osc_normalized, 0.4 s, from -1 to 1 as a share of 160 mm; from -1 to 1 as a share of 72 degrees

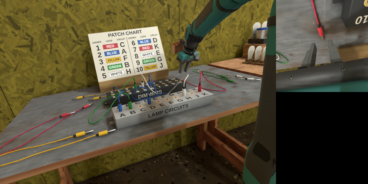R 626 -322 72, 39 -6 -92, 16 99 0, 28. Camera 4 355 312, 81 -46 -36, -53 -84 -11

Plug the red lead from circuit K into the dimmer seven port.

[0.003, -0.001, -0.184, -0.032, -0.233, 0.001, 0.49]
